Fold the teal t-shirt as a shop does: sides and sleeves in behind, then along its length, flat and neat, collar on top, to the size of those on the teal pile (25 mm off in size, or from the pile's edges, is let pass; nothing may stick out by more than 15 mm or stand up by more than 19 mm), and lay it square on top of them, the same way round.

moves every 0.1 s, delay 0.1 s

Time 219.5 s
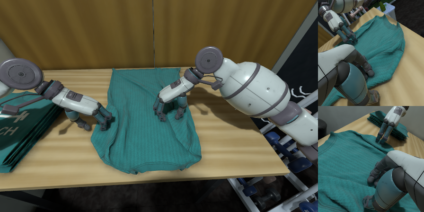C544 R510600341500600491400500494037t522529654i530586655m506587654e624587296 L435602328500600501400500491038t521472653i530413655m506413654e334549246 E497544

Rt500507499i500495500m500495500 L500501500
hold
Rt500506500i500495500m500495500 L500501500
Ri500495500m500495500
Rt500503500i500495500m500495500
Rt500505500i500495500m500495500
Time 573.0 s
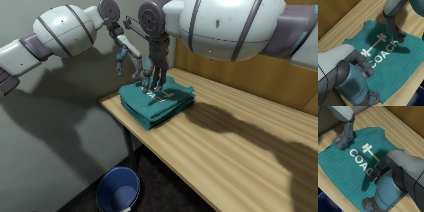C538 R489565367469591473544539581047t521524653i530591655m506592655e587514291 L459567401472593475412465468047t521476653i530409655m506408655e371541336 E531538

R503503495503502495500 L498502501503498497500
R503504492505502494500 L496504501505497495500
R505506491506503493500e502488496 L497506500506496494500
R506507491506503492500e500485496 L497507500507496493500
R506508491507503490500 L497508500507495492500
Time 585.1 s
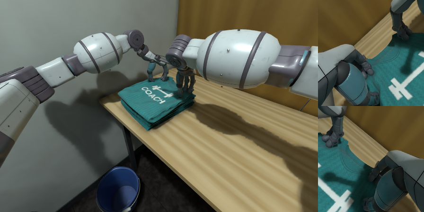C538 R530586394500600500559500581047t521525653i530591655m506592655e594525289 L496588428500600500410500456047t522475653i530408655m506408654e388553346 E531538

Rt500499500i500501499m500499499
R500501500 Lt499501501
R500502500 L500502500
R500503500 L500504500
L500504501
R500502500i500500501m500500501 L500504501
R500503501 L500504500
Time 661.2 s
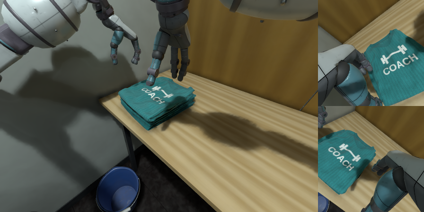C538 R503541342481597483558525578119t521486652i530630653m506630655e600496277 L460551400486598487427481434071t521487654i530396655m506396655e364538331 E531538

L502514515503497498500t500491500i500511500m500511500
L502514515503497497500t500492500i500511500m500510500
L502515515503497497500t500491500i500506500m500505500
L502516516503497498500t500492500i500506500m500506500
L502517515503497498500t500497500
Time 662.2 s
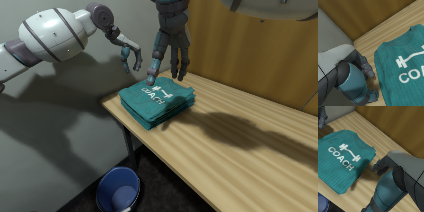C538 R503541342481597483558525578119t521486652i530630653m506630655e600496277 L462569417496600495435494425034t521469653i530415655m506414654e363543330 E531538

L501517514503498498500e500501500
L501518515e500501500
L500517513501499498500
L500518511501499498500
L500517507
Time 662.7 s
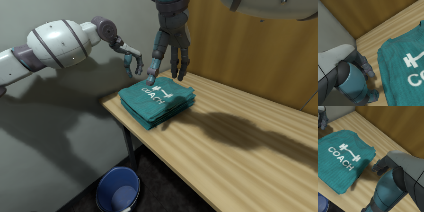C538 R503541342481597483558525578119t521486652i530630653m506630655e599496277 L463578425499600498437498423035t521470653i530415655m506414655e364545330 E531538

L500516504
L500515502501500500500
L500515501
L500514500
L500512500
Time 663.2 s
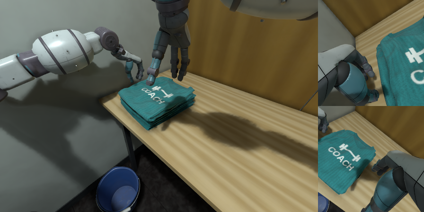C538 R503541342481597483558525578119t521486652i530630653m506630655e599496277 L463587426499600499437499423035t521470653i530415655m506414655e363547330 E531538

L500511500
L500509500
L500505500
hold
L500500500
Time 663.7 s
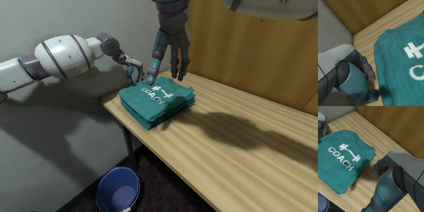C538 R503541342481597483558525578119t521486652i530630653m506630655e599496277 L463591426499600499437499423035t521470653i530415655m506414655e363547329 E531538

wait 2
L501500499
L502500498
L503500497
L503500497
L503500497501500499500
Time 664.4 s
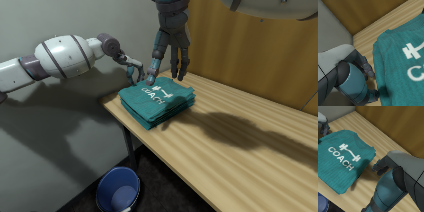C538 R503541342481597483558525578119t521486652i530630653m506630655e599496277 L464591425499600499437499423035t521470653i530415655m506414655e363547329 E531538

L504500496
L504500495
L505500495
L505500495
L505499495
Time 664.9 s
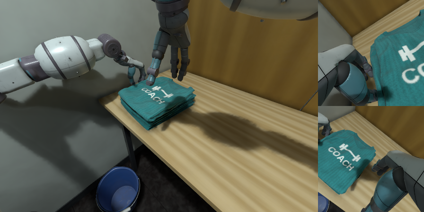C538 R503541342481597483558525578119t521486652i530630653m506630655e599496277 L466591423500600500437500423035t521470653i530415655m506414655e363548329 E531538

L504499496
L504500496
L504500496
L504500496
L503500497
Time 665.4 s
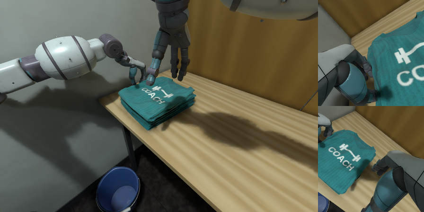C538 R503541342481597483558525578119t521486652i530630653m506630655e600496277 L469591421500600500437500423034t520470653i530415655m506414655e363548329 E531538

L502500498t502500500
hold
hold
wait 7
L498500502
L496500504
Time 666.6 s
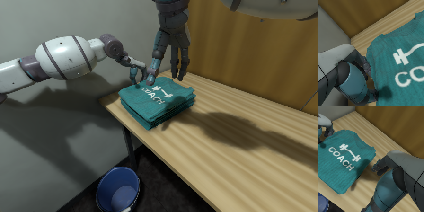C538 R503541342481597483558525578119t521486652i530630653m506630655e599496277 L469591420500600500437500423034t522469653i530415655m506414655e363548329 E531538

L494500507
L493499508t499500500
L493495508
L493492508500501500500
L495489506
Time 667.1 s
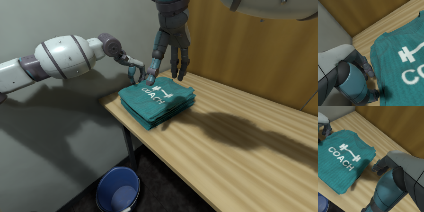C538 R503541342481597483558525578119t521486652i530630653m506630655e600496277 L465589424500600500436500423034t521469653i530415655m506414655e363548329 E531538

L498488502
L499487499e499493500
L499486499
L499486499
L499488498
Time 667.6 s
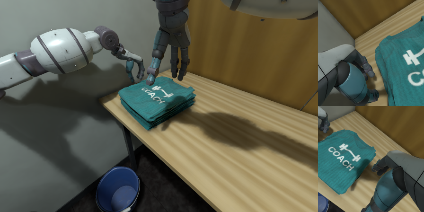C538 R503541342481597483558525578119t521486652i530630653m506630655e599495277 L464582425500600500436500423034t521469653i530415655m506414655e363545329 E531538

L499490498
L499492498
L500495499
hold
hold
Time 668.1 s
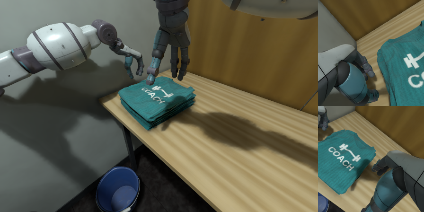C538 R503541342481597483558525578119t521486652i530630653m506630655e599496277 L464578424500600500436500423034t521469653i530415655m506414655e363544329 E531538

hold
L501497497t500503500i500497500m500497500
L502493493499500501500t500506500i500493500m500494500
L502490491498501502500t500509500i500491500m500491500
L502488490t500511500i500490500m500490500
L502486488498501502500t500511500i500490500m500489500
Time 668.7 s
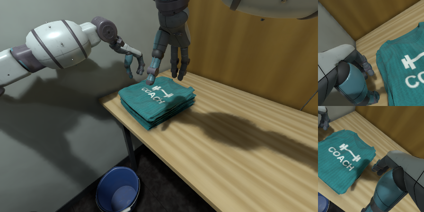C538 R503541342481597483558525578119t521486652i530630653m506630655e599496277 L465575421499600499435498424050t521477653i530407655m506407655e363543330 E531538

L502484486498502502500t500511500i500489500m500489500
L502484485498502502500t500511500i500489500m500489500
L501483484497502503500t500511500i500489500m500489500
L499481484497502503500t500511500i500489500m500490500
L498481484497503503500t501511500i500490500m500490500
